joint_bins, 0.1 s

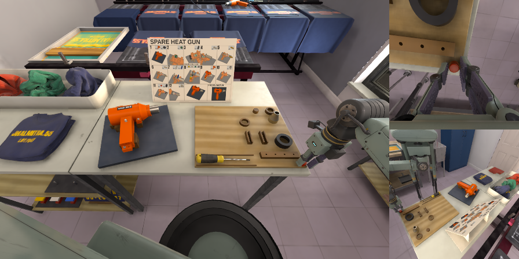R joints 89 95 -86 109 -84 92 -6, 618 -262 34, 0 0 -100, 45 -89 0, 23. Torso joints 611. Base. Head 20 50. Camera 228 26 537, 60 22 -77, 34 -94 0

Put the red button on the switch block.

128 128 128 128 128 128 128 31 128 128 128 128 128 128
